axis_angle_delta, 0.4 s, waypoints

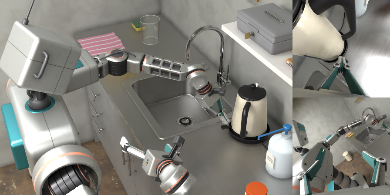R 311 -265 384, 2 97 -24, 90 -12 -43, 144. L 806 60 80, 43 -25 -87, -89 -30 -35, 0. Camera -64 -1321 1354, 28 77 -58, 92 -38 -5

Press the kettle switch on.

right position: 0.0 0.0 0.0; gripper: 14.4
left position: 0.1 -0.1 -1.6; rotation: 0.02 -0.81 0.59 0.1; gripper: 0.1
